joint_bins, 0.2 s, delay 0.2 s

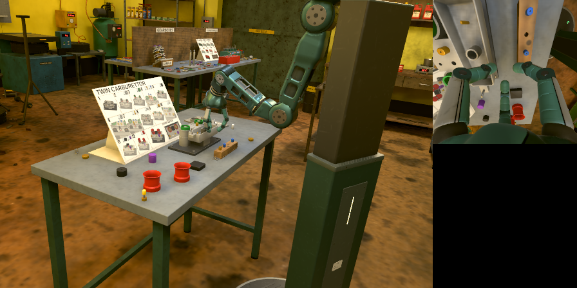R joints -30 6 115 -21 -86 -151, 425 151 111, 1 1 -100, -100 8 0, 35, tips 0 -26 152, 22 13 153, -22 13 153. Torso joints 816. Base. Camera -725 887 545, 78 -52 -35, -53 -85 7

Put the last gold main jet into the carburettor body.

122 118 130 124 133 136 61 128 128 128 128 128 128 128 128 128 128 128 128 128
